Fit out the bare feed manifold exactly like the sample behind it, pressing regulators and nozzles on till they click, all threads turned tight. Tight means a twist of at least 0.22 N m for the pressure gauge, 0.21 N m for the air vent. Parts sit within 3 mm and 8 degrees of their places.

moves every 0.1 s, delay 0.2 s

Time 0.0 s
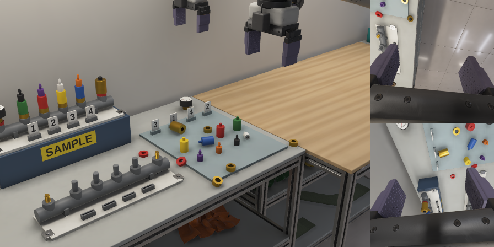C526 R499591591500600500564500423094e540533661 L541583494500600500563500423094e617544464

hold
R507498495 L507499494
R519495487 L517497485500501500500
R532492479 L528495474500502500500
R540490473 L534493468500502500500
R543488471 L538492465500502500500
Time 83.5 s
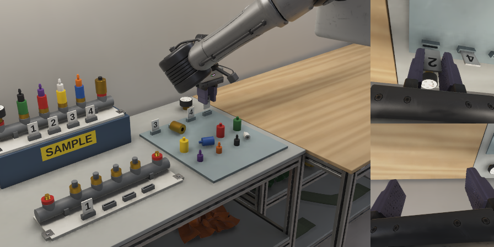C526 R573598636500600500434500425094e643558677 L511653600500600500422500437025e494597521

L477482453e483484451
L477485452
L476487451
L475489450
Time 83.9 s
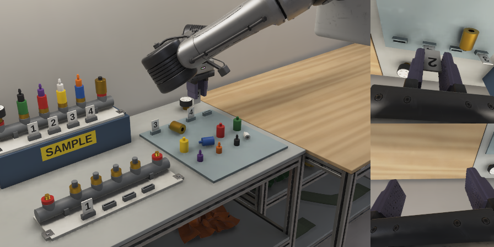C526 R573598635500600500434500425094e643558677 L502642582500600500422500437025e486590502

L476492450
L476493450
L476494450
L475495450
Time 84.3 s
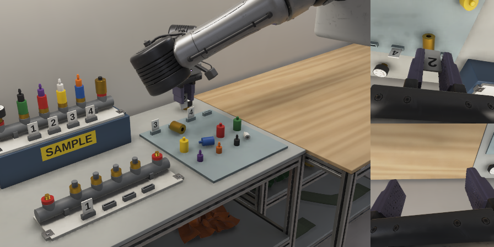C526 R573598635500600500434500425094e643558677 L492637561500600500423500437025e483582481

L475496450
L475497450
L475498450
L475500450
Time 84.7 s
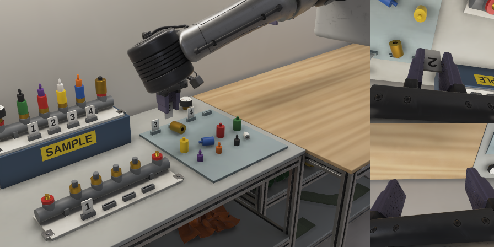C526 R573598635500600500434500425094e643558677 L482635540500600500422500437025e484572460

L475502449
L476503450
L476505450
L476507450
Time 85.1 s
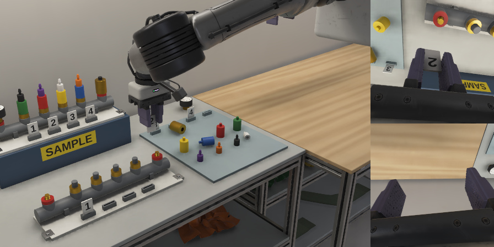C526 R573598635500600500434500425094e643558677 L472635519500600500422500437025e490560444

L475510450
L475513451
L477517454
L479521458
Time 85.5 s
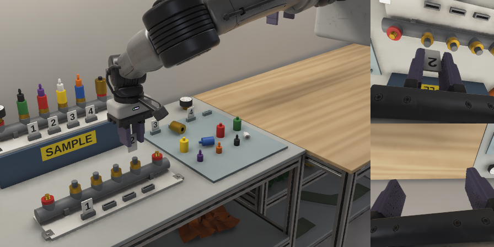C526 R573598635500600500434500425094e643558677 L461638498500600500422500437025e495551435

L483525465
L488528474
L493527484
L496522492
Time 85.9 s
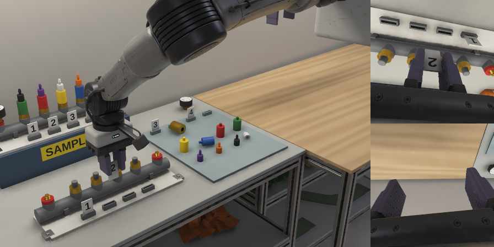C526 R573598635500600500434500425094e643558677 L452646480500600500422500437025e496549433

L498514498
L500506500
hold
L500500500
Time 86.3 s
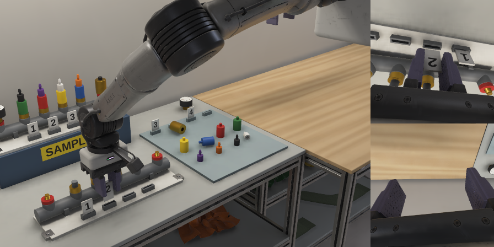C526 R573598635500600500434500425094e643558677 L450656475500600500422500437025e496554435

hold
L500501500
L501503500
L501506500
L500506500
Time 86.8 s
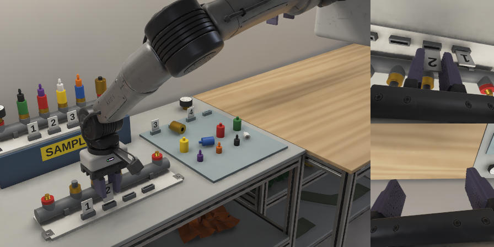C526 R573598635500600500434500425094e643558677 L450656475500600500423500437025e495555435

L500506500
L500506499
L500506499
L500505500e498501503
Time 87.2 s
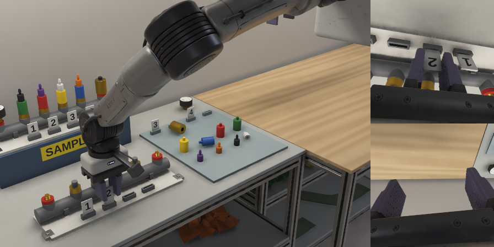C526 R573598635500600500434500425094e643558677 L450659475500600500422500437025e495556436

L500504501e498501503
Le498500502
hold
hold
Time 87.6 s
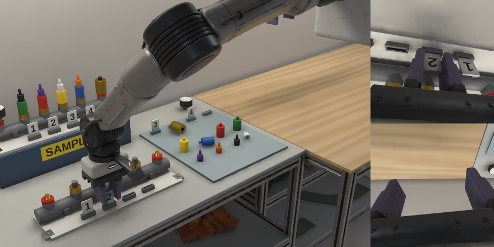C526 R573598635500600500434500425094e643558677 L450661475500600500423500437025e495557437

L501500500500500500517
hold
hold
hold
hold
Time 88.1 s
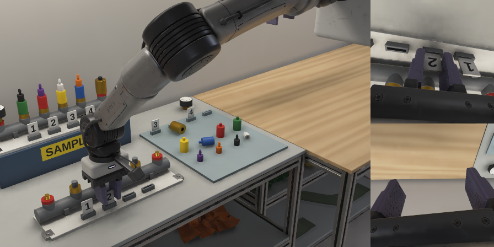C526 R573598635500600500434500425094e643558677 L451661475500600500423500437025e494557437

hold
L500499500
L500489500
L500475501
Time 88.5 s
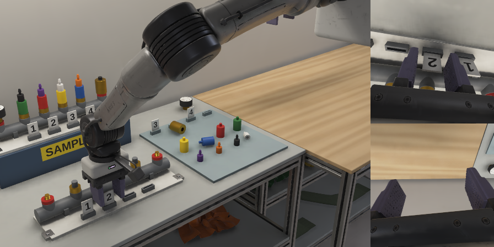C526 R573598635500600500434500425094e643558677 L451661475500600500423500437042e494557437

L501463508
L503457519
L507461532
L509468541
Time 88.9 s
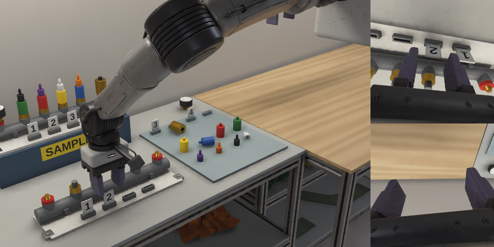C526 R573598635500600500434500425094e643558677 L451652476500600500423500437042e496552434

L511476547
L511482549
L511488551
L512492552
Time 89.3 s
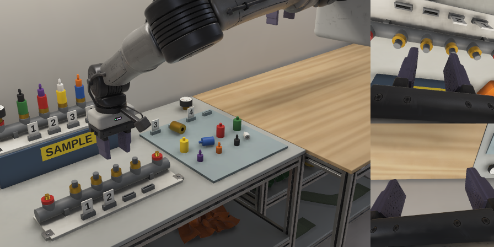C526 R573598635500600500434500425094e643558677 L454637492500600500423499437042e495549435

L512495553
L512498552
L512500553
L512503553e486522537
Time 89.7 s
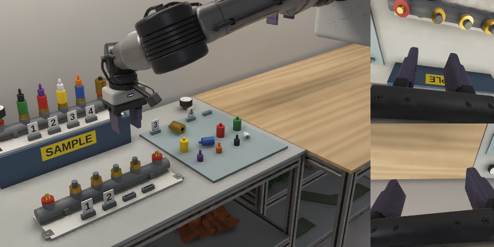C526 R573598635500600500434500425094e643558677 L459633514500600499423500437042e490558444

L512506552
L512508552
L512512551
L511514550
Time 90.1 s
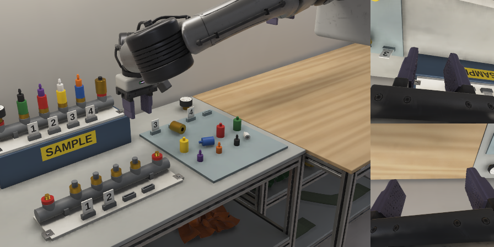C526 R573598635500600500434500425094e643558677 L464634536500600500423500437042e484568459

L511518547
L510521543501500500500
L508523534
L506524525
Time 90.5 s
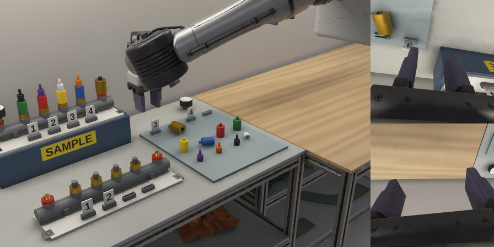C526 R573598635500600500434500425094e643558677 L468639555500600499423500437042e481578478

L503522515
L502518507e502506510
L500511502
hold
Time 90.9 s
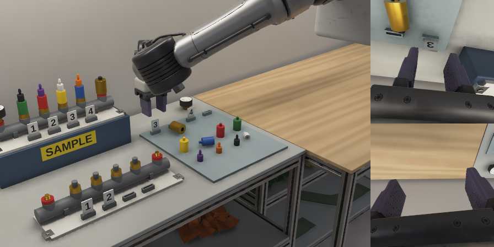C526 R573598635500600500434500425094e643558677 L471650569500600500422500437042e483585490

hold
hold
L500510500
L500519500500499500500
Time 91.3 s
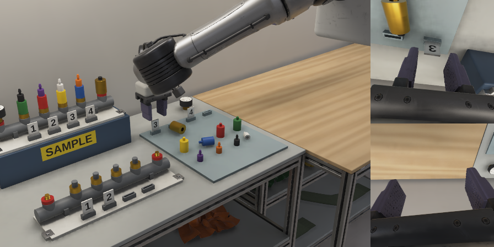C526 R573598635500600500434500425094e643558677 L471653569500600500422500437042e483586491

L501520500
L501515500
L500508500
hold
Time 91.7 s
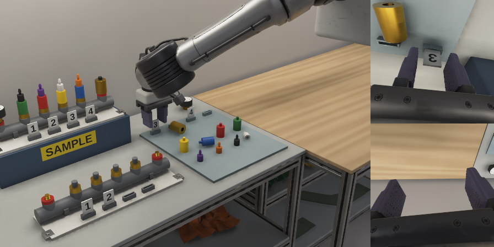C526 R573598635500600500434500425094e643558677 L471659569500600500423500436042e485588492

hold
L500500500500500500460
L500500500500500500460
L500500500500500500460
L500500500500500500462
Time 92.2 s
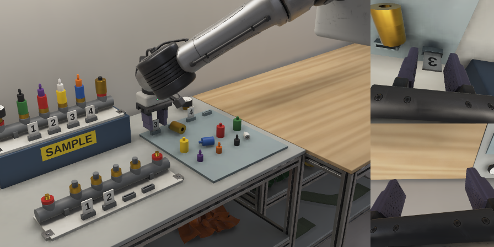C526 R573598635500600500434500425094e643558677 L471661569500600500423500436042e485589492

hold
hold
L500497499
L500486499
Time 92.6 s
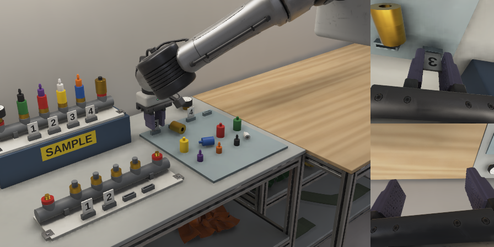C526 R573598635500600500434500425094e643558677 L471661569500600500423500436025e485589492

L499472496
L498464483
L496462469
L494467458
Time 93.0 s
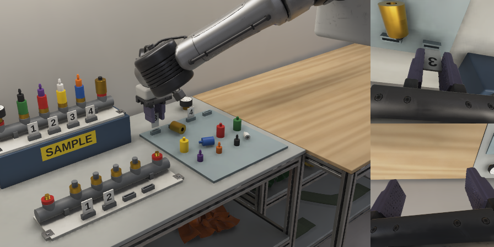C526 R573598635500600500434500425094e643558677 L471655569500600500423500436025e484587490

L494474453
L494480450
L494484449e504472454
L493488447
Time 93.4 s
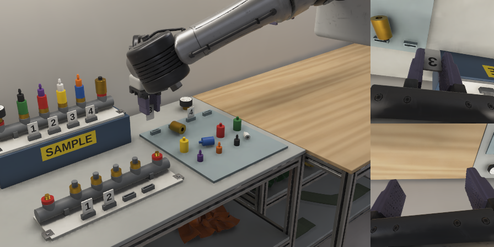C526 R573598635500600500434500425094e643558677 L469640550500600500423500436025e482578474

L493491447
L493494446
L493497446
L493501446
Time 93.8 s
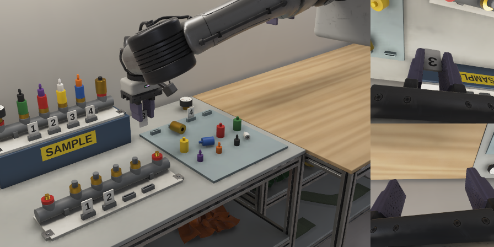C526 R573598635500600500434500425094e643558677 L466635528500600500423500436025e485566454

L493505447
L493511448
L493516449
L494523454500501500500
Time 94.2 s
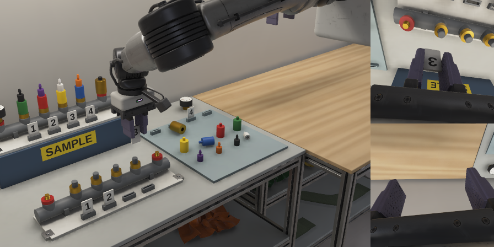C526 R573598635500600500434500425094e643558677 L463636505500600500423500436025e492555439

L495528462
L497531474
L499530483
L499525492
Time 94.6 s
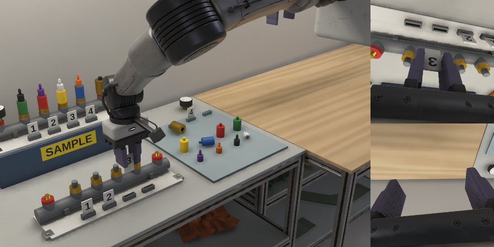C526 R573598635500600500434500425094e643558677 L461646487500600501422501437025e496549433

L499518496
L500510499
hold
hold
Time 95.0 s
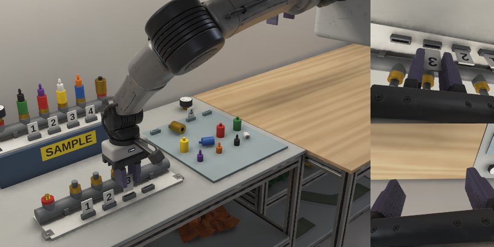C526 R573598635500600500434500425094e643558677 L461656484500600501422501437025e496553435

hold
L499501500
L500503500
L500505500
L500506500
L500506500
